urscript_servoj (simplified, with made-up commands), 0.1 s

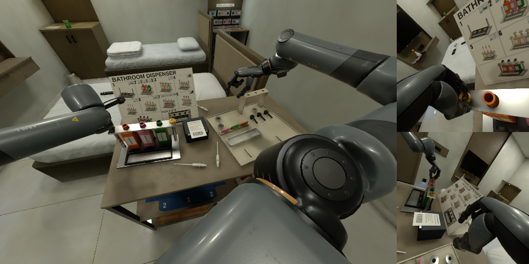R joints 107 132 -109 102 147 -60 -53, 432 -501 242, 16 30 -94, 82 48 29, 19, tips 17 22 124, 26 72 125, 6 44 75, -13 40 67. L joints 93 42 -92 97 59 -68 90, 653 5 160, 0 1 -100, -100 -9 0, 18, tips 17 -30 123, 25 -66 125, 6 -63 124, -13 -40 59. Torso joints 611. Base. Head -38 48. Camera 113 -48 564, 53 -41 -74, -62 -79 0
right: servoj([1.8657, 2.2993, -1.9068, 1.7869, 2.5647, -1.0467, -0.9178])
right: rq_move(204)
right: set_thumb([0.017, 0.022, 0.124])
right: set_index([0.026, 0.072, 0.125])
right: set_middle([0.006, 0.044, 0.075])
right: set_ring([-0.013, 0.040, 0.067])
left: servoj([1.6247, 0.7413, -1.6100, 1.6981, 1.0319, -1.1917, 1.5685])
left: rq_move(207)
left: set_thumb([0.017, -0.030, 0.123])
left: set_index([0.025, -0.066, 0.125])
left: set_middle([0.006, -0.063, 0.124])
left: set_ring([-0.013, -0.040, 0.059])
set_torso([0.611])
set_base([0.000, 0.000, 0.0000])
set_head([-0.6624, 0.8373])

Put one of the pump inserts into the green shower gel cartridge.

right: servoj([1.8657, 2.3011, -1.9059, 1.7866, 2.5642, -1.0481, -0.9182])
right: set_thumb([0.016, 0.022, 0.124])
right: set_middle([0.006, 0.044, 0.074])
left: servoj([1.6038, 0.8432, -1.6054, 1.7325, 1.1113, -0.9044, 1.1265])
left: rq_move(245)
left: set_thumb([0.019, -0.046, 0.118])
left: set_index([0.024, -0.055, 0.121])
left: set_middle([0.006, -0.055, 0.121])
left: set_ring([-0.013, -0.041, 0.057])
